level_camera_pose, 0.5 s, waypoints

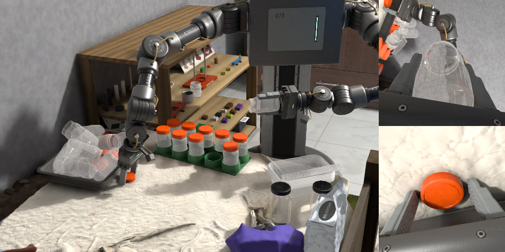R -268 908 1471, -24 97 10, -40 0 -92, 68. L 216 655 1490, -99 0 -11, 2 -98 -20, 54. Base. Camera 923, -2 44 90, 100 5 0
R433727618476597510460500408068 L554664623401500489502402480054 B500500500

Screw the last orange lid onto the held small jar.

R433727618477597510460500408046 L554664622401500489502402480045
